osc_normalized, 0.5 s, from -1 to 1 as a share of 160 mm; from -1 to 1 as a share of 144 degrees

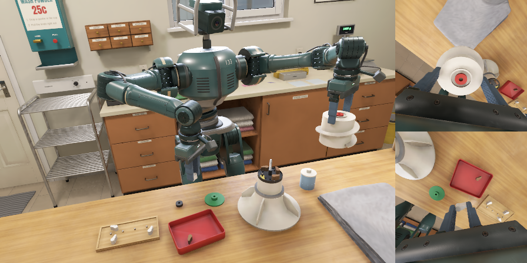R 495 -239 1039, -2 -1 -100, 63 -77 0, 25. L 562 246 1170, 0 1 -100, 37 -93 -1, 93. Base. Camera 1155 -410 1508, -87 26 -43, 32 95 -7

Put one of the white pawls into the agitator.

[0.119, 0.680, 0.219, 0.003, -0.001, 0.091, 0.59, 0.000, 0.000, 0.000, 0.000, 0.000, 0.000, -0.54, 0.000, 0.000, 0.000]
